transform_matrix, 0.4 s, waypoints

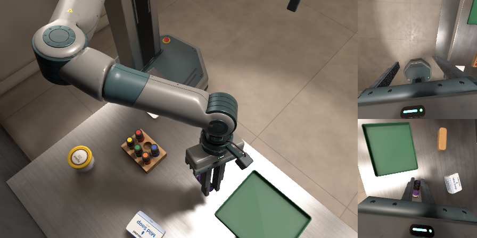R 649 -603 89, 18 -26 -95, -50 -86 14, 21. L 598 -79 324, 0 0 -100, 0 -100 0, 128. Camera 696 -818 841, -27 40 -88, 83 56 0
right matrix: 0.848 -0.499 0.178 0.649 -0.449 -0.855 -0.260 -0.603 0.282 0.140 -0.949 0.089; gripper: 0.021
left matrix: 1.000 0.003 -0.003 0.598 0.003 -1.000 0.001 -0.079 -0.003 -0.001 -1.000 0.324; gripper: 0.128

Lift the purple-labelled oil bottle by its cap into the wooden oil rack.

right matrix: 0.679 -0.641 0.358 0.640 -0.456 -0.750 -0.479 -0.599 0.575 0.162 -0.802 0.089; gripper: 0.000
left matrix: 1.000 0.002 -0.001 0.598 0.002 -1.000 0.001 -0.079 -0.001 -0.001 -1.000 0.324
